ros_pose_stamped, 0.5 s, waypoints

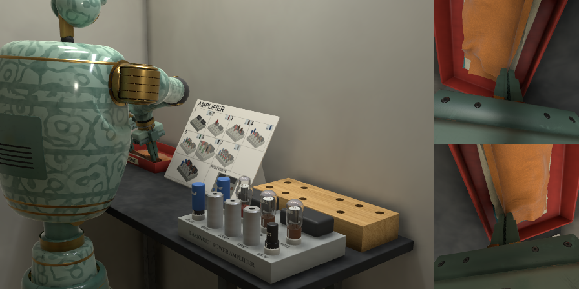R 565 44 44, 23 -10 -97, 88 -40 25, 2. L 640 204 44, 23 -12 -97, -88 39 -26, 2. Base. Camera -1261 -1157 624, 86 44 -24, 46 -89 0
right_pose: {position: {x: 0.5652, y: 0.0436, z: 0.0439}, orientation: {x: 0.832, y: 0.540, z: 0.073, w: 0.104}}
right_gripper: {position: 0.0019}
left_pose: {position: {x: 0.6398, y: 0.2043, z: 0.0445}, orientation: {x: -0.540, y: 0.832, z: -0.111, w: 0.065}}
left_gripper: {position: 0.0018}
base: {forward: 0.0000, left: 0.0000, turn_left: 0.000}

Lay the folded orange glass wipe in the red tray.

right_pose: {position: {x: 0.5633, y: 0.0436, z: 0.0406}, orientation: {x: 0.832, y: 0.540, z: 0.069, w: 0.105}}
right_gripper: {position: 0.0041}
left_pose: {position: {x: 0.6376, y: 0.2055, z: 0.0417}, orientation: {x: -0.541, y: 0.832, z: -0.110, w: 0.066}}
left_gripper: {position: 0.0035}
